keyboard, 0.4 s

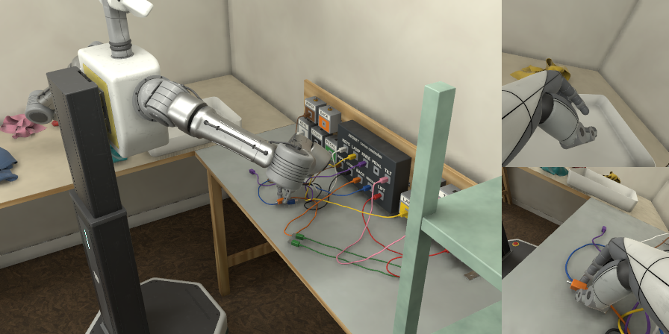R 65 1088 1582, -22 97 -13, -46 2 89, 2, tips 16 37 134, 17 62 135, 7 47 75, -11 44 67. L -363 935 2119, 82 51 27, 31 0 -95, 13, tips 15 -30 134, 16 -71 135, 7 -47 80, -11 -43 71. Base. Camera 1916, -2 52 86, 100 4 0

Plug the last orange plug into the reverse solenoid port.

R> a1 r9 w6 k2 e13 j4 x2 thumb 0 1 0 middle 0 0 -4 ring 0 1 -4
